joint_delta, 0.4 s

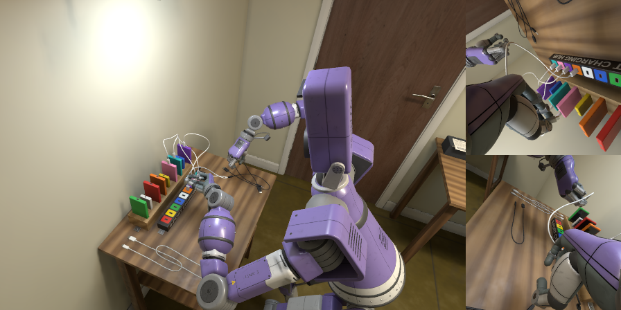R joints 130 74 -120 104 123 -44 -60, 459 -266 119, 2 3 -100, 35 94 4, 13, tips 18 27 106, 17 67 107, 7 43 74, -10 40 66. L joints 76 33 -64 117 12 -46 -57, 576 -23 203, 99 -5 -12, 9 93 36, 1, tips 15 -37 124, 24 -52 126, 6 -53 125, -10 -42 56. Torso joints 398. Base. Camera 175 666 1049, 24 -71 -66, -92 -38 8

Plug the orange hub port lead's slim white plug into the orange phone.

R498501502499502499497499t500500500i500500500m500500500r500500500 L557440563316695578563499t503477490i496513494m499511494r500500500
